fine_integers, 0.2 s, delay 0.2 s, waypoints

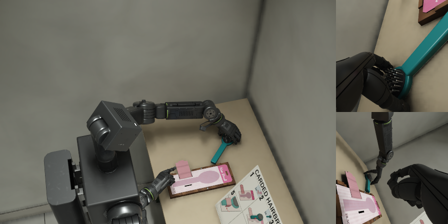R 291 120 105, 72 16 -67, 46 61 64, 0, tips 28 66 80, 24 89 104, 4 34 54, -8 31 50, -18 32 46. L 609 326 13, 16 13 -98, -70 72 -2, 73, tips 13 3 104, 18 -82 106, 4 -82 105, -11 -83 103, -23 -83 88. Base. Camera 75 -803 1762, 13 60 -79, 97 -23 -1
29130,12004,10549,9699,21955,6335,0,2793,6562,7951,2359,8918,10420,445,3374,5367,-827,3139,4965,-1836,3166,4552,60855,32593,1347,-11054,27206,910,7252,1309,315,10424,1773,-8177,10554,357,-8217,10508,-1083,-8282,10260,-2337,-8308,8837,0,0,0

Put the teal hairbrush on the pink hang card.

29094,12009,10559,9700,21950,6348,0,2792,6595,7987,2397,9201,10215,450,3389,5397,-823,3213,4890,-1785,3202,4631,60987,32658,1301,-11176,27109,1140,6203,1305,-343,10406,1800,-7508,10488,357,-7717,10508,-1087,-7883,10260,-2332,-6790,9151,-7,3,1
